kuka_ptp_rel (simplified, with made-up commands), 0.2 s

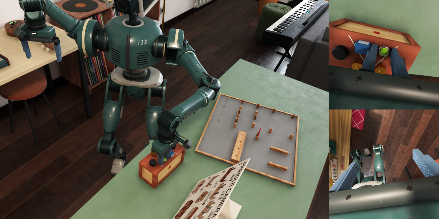R joints -18 139 42 92 -42 100 -148, 393 -276 395, 0 0 -100, 0 -100 0, 110. L joints 84 32 -78 67 -98 96 -90, 581 230 109, 0 0 -100, 83 -56 0, 28. Torso joints 335. Base. Camera 1289 249 976, -76 -4 -65, -11 99 7

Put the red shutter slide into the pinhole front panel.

L: PTP_REL {A1 1.08, A2 -0.07, A3 0.29, A4 -0.05, A5 0.46, A6 1.15, A7 0.06}
